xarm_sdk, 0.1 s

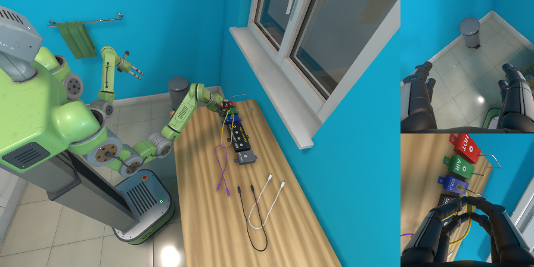R 707 -176 162, 64 -16 -75, 76 -1 65, 0, tips 18 -4 145, 18 5 146, -18 13 145, -18 -3 145. L 470 504 177, 45 36 -82, 37 -91 -19, 126, tips 18 74 147, 18 -74 147, -18 -74 147, -18 74 147. Base. Camera 136 -668 924, 37 47 -80, 76 -65 -3
right.set_servo_cartesian([706.8, -176.3, 161.5, 138.9, 6.8, 83.3])
right.set_gripper_position(0)
right.move_thumb(18.4, -3.7, 145.2)
right.move_index(18.4, 5.4, 145.8)
right.move_middle(-18.4, 12.9, 145.4)
right.move_ring(-18.4, -2.8, 145.4)
left.set_servo_cartesian([469.7, 503.5, 176.6, -166.9, -33.0, 15.0])
left.set_gripper_position(850)
left.move_thumb(18.4, 74.0, 146.6)
left.move_index(18.4, -74.1, 146.5)
left.move_middle(-18.4, -74.1, 146.5)
left.move_ring(-18.4, 74.1, 146.5)
base.move(0.0, 0.0, 0.0)

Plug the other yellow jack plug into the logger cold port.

right.set_servo_cartesian([716.9, -201.7, 162.5, 148.7, 20.7, 93.5])
right.move_thumb(18.4, 25.3, 124.9)
right.move_index(18.4, -35.4, 113.0)
right.move_middle(-18.4, -28.0, 116.4)
right.move_ring(-18.4, 36.8, 113.2)
left.set_servo_cartesian([469.9, 503.6, 177.1, -166.9, -33.0, 15.0])
